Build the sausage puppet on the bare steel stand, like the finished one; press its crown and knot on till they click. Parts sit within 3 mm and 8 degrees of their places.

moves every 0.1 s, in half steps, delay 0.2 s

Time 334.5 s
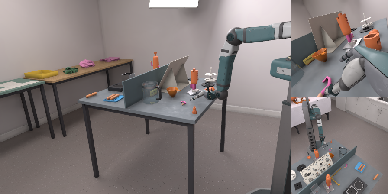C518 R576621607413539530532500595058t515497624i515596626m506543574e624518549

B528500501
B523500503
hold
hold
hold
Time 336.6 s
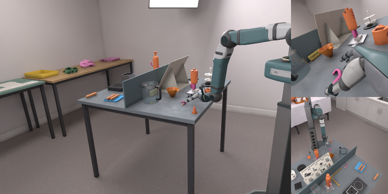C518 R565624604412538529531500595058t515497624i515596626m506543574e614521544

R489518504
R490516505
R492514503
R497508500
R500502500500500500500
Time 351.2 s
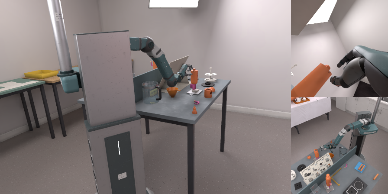C518 R584583656579531553519406528019t515523624i515571626m506543574e500521585

R464466490466498542500
R463468494462498547500
R463468494459496547500
R463468497459496547500
R464470498459496547500
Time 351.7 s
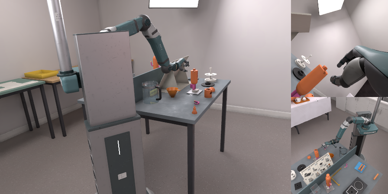C518 R574576650564565542544425550018t515524624i515571626m506543574e495487582

R466472497459496547500
R467474498462496544500
R473478500470498535500
R482486500478498526500
R490494499488500514500
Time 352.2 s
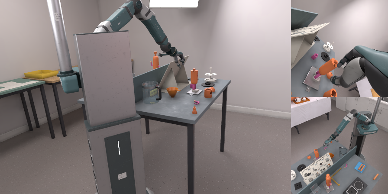C518 R563569648528595513564472572018t515524624i515571626m506543574e485466576

R497498500496500505500
hold
hold
R510508479496502505500
R523514459491506508500
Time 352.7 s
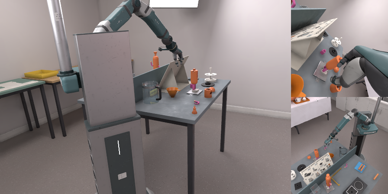C518 R560567648516599503566487574018t515524624i515571626m506543574e484464576

R536520438487508512500
R546526423483510517500
R550528416481512518500
R548526417484510518500
R538520435488508514500
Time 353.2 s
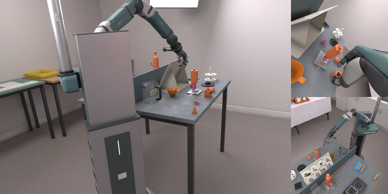C518 R567571635507599492571500571018t515524624i515571626m506543574e489467573

R527514454492506509500
R514508475
R505502491499500502500
hold
hold
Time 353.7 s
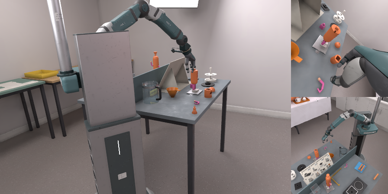C518 R575577620495598482574515565018t515524624i515571626m506543574e496472569

R503518503508512499500t500499500
R506538505517526499500t501506499i501494499m500500499
R509558508526538501500t500502500i500498500m500500501
R511570509531544501500t501508499i501492499m500500499
R509562508528538501500t500498501i500502501m500500501
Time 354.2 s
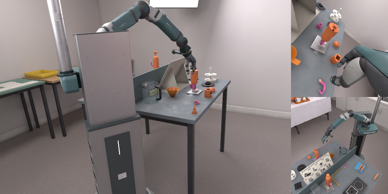C518 R576580620494599489580512558017t515525624i515569625m506543574e497474569

R508542507521526500500t501508498i501492498m500500499
R503520503511514499500t499497501i499503501m500500501
R500506500
Rt499495501
hold
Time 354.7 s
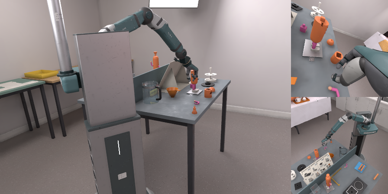C518 R578594623493599512594503534007t516531623i516563625m506543574e500482571

Rt500499500
B495500506
B485500515
B474499526
R501500496 B464499534
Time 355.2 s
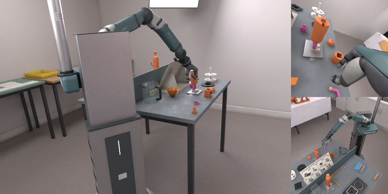C518 R577594624493599512594503535015t515526624i515568626m506543575e500482571

B456499542
R500500500 B449498550
B443497559
R500498500 B438497562
R500500500 B435496565
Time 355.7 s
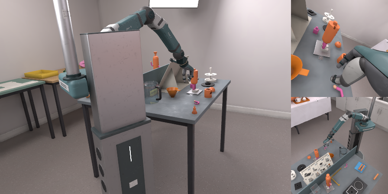C518 R570594625491599511587503550015t515526624i515568626m506543575e502482561

B434496567
B435496566
B437496563
R499500502 B441496560
B446497553
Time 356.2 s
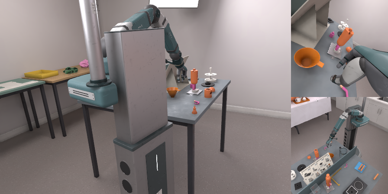C518 R558594624489599508571503570015t515526624i515568626m506543575e508482545

B453498545
B462498538
R499500502 B471499530
R499500502 B481499518
B492499508
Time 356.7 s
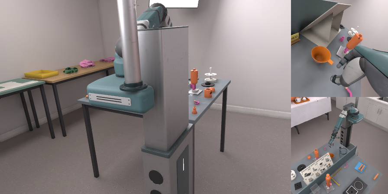C518 R549594621487599506557503582015t515526624i515568626m506543575e516482534

R500500500 B493499503
B482499502
B467499501
B455500497
B447500496
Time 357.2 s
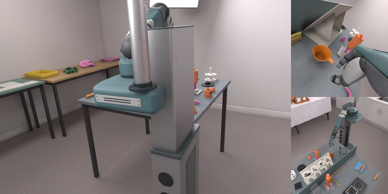C518 R552594619488599505555503584015t515526624i515568626m506543575e520482530

B443500497
B443500498
B449500497
B459500497
B471500498
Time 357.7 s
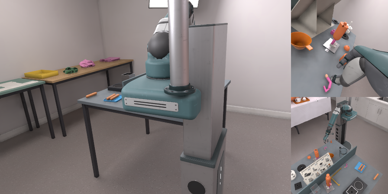C518 R579594604487599505555503584015t515526624i515568626m506543575e545482517

B486500498
hold
hold
hold
hold
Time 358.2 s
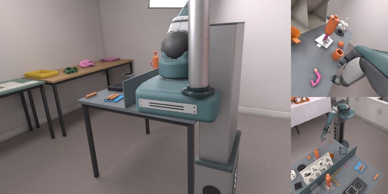C518 R590594599487599506556503583015t515526624i515568626m506543575e558481510

hold
hold
hold
hold
hold
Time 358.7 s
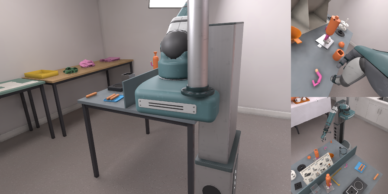C518 R589594599487599505555503583015t515526624i515568626m506543575e557482511

R500516503505508504500
R500536506509516508500
R502558507515524513500
R503574508521530516500
R503580508524532518500
